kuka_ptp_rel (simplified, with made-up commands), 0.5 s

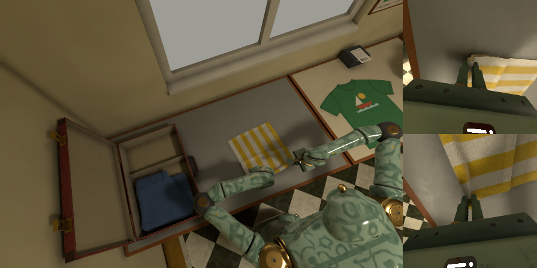R joints 125 38 -110 132 -124 90 -23, 452 -135 36, 17 0 -99, 99 1 17, 9. L joints 106 37 -89 131 113 -112 40, 451 116 39, 18 0 -98, 98 0 18, 9. Torso joints 141. Base. Camera 324 379 1110, 41 -8 -91, -34 -94 -7

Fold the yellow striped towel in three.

R: PTP_REL {A1 -1.06, A2 0.14, A3 -0.60, A4 2.57, A5 -1.79, A6 0.02, A7 2.70}
R: GRIP(0.0)
L: PTP_REL {A1 -1.72, A2 0.05, A3 -0.13, A4 2.28, A5 -0.82, A6 -0.76, A7 2.59}
L: GRIP(0.0)
SET_torso({t1 1.0})
